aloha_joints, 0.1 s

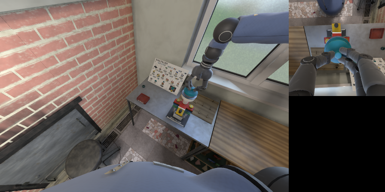R joints 120 54 -121 123 -75 10 105, 633 -328 1171, 1 1 -100, 62 78 2, 9, tips 0 -16 176, 15 16 178, -15 14 177. Torso joints 860. Base. Head 2 50. Camera 133 -5 1671, 64 3 -77, 4 -100 0
[2.091, 0.946, -2.105, 2.151, -1.312, 0.181, 1.825, 0.06, 0.000, -0.016, 0.176, 0.015, 0.016, 0.178, -0.015, 0.014, 0.177, 0.860, 0.000, 0.000, 0.000, 0.036, 0.873]

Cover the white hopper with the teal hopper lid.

[2.072, 0.944, -2.108, 2.146, -1.302, 0.164, 1.823, 0.00, 0.000, -0.006, 0.172, 0.015, 0.009, 0.175, -0.015, 0.007, 0.174, 0.860, 0.000, 0.000, 0.000, 0.036, 0.873]
